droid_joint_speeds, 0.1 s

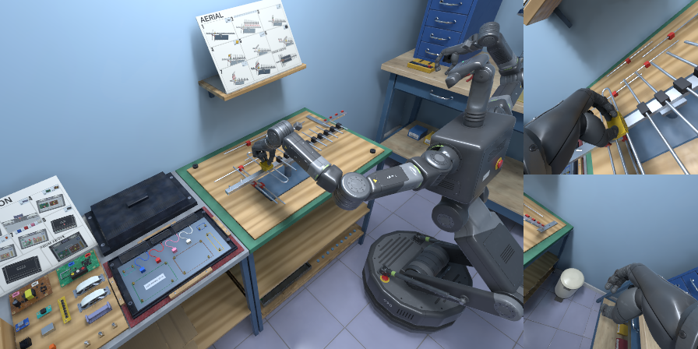R joints 152 81 -83 120 96 -105 44, 352 -366 1125, 11 0 -99, 99 -10 11, 28, tips 15 25 124, 24 68 125, 7 68 125, -10 40 66, -21 39 60. L joints 113 76 -82 72 90 -72 -4, 547 557 972, 2 0 -100, -100 0 -2, 14, tips 13 -33 123, 23 -62 125, 6 -62 125, -10 -40 66, -22 -39 60. Torso joints 169. Base. Camera -219 1142 1739, 61 -44 -66, -63 -78 -6

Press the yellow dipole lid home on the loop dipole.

[0.00, -0.02, 0.00, -0.01, 0.00, 0.00, 0.01, 0.71, 0.000, 0.000, 0.000, 0.000, 0.000, 0.000, 0.000, 0.000, 0.000, 0.000, 0.000, 0.000, 0.000, 0.000, 0.000, -0.01, -0.04, 0.01, -0.12, 0.03, 0.00, -0.09, 1.00, 0.003, -0.046, -0.010, -0.001, 0.017, -0.001, 0.000, 0.021, 0.000, 0.000, 0.001, -0.023, 0.000, 0.000, -0.020, -0.001, 0.000, 0.000, 0.00]
